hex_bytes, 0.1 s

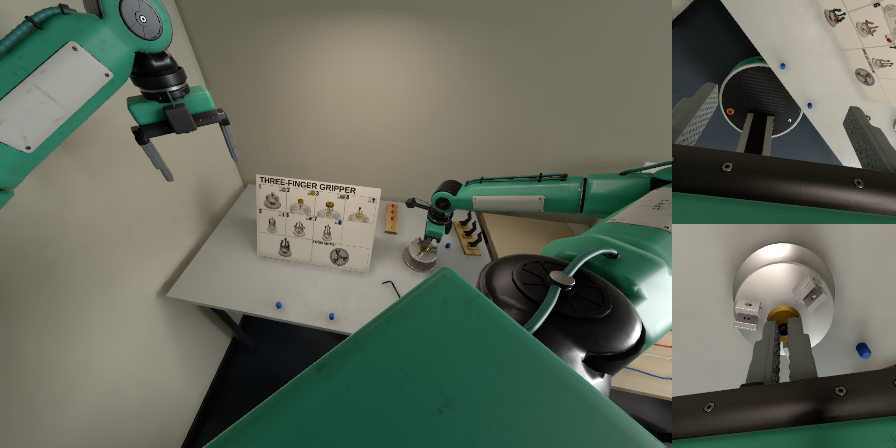R 311 609 477, 1 100 0, 36 0 93, 9. L -257 237 379, 0 100 0, 82 0 57, 110. Base. Camera 706, 0 73 68, 100 0 0

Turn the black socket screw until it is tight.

800800800800800800FF7800800800800800800000800800800
